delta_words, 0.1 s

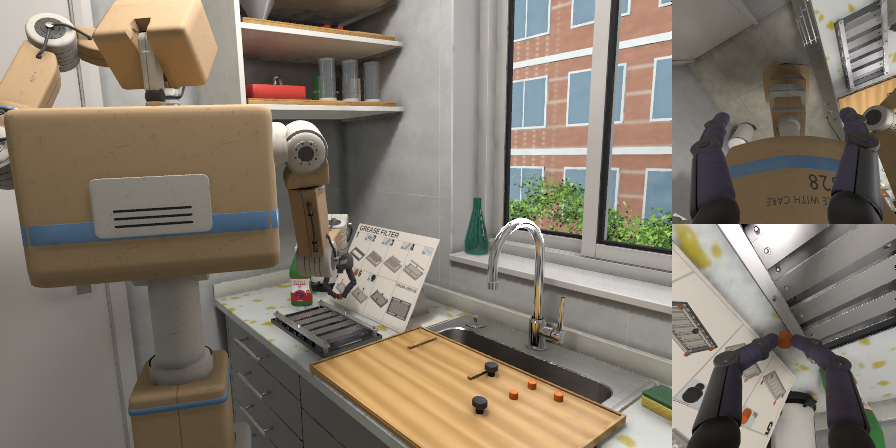R -6 465 1374, 0 98 18, -100 0 -1, 12, tips 0 -14 146, 0 15 146. L -414 48 1151, 0 100 0, 98 0 20, 126, tips 0 75 146, 0 -74 147. Base. Camera 552, -1 17 99, 100 4 0

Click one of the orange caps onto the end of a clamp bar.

R left 35 down 7 away 43 tipaway 1 ccw 2 close 12t500509496i500486495 L right 0
